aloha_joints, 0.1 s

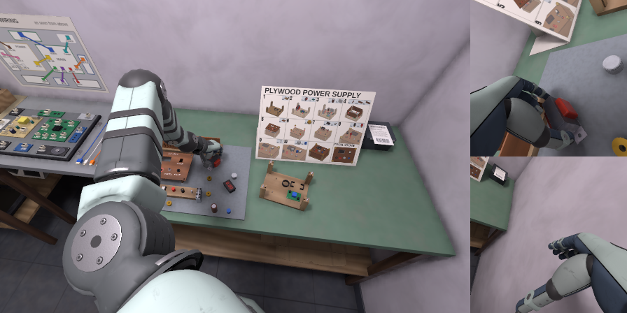R joints 166 -1 -85 100 -79 -37 -11, 332 -452 550, 0 0 -100, 100 0 0, 81, tips 13 -10 103, 18 89 104, 3 90 105, -11 90 102. L joints 106 51 -9 85 -25 10 -49, 448 489 45, -1 -1 -100, -100 -5 1, 39, tips 13 -4 104, 13 -75 105, 6 -36 62, -9 -34 55. Torso joints 838. Base. Head 43 52. Camera 108 53 765, 45 42 -79, 69 -73 0
[1.842, 0.896, -0.157, 1.483, -0.428, 0.168, -0.849, 0.48, 0.013, -0.004, 0.104, 0.013, -0.075, 0.105, 0.006, -0.036, 0.062, -0.009, -0.034, 0.055, 2.889, -0.023, -1.488, 1.747, -1.371, -0.648, -0.191, 1.00, 0.013, -0.010, 0.103, 0.018, 0.089, 0.104, 0.003, 0.090, 0.105, -0.011, 0.090, 0.102, 0.838, 0.000, 0.000, 0.000, 0.757, 0.906]

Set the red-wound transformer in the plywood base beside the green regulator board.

[1.843, 0.895, -0.157, 1.484, -0.428, 0.168, -0.849, 0.44, 0.013, -0.008, 0.104, 0.013, -0.071, 0.105, 0.006, -0.036, 0.062, -0.009, -0.034, 0.055, 2.889, -0.022, -1.488, 1.747, -1.371, -0.648, -0.191, 1.00, 0.013, -0.010, 0.103, 0.018, 0.089, 0.104, 0.003, 0.090, 0.105, -0.011, 0.090, 0.102, 0.838, 0.000, 0.000, 0.000, 0.756, 0.906]
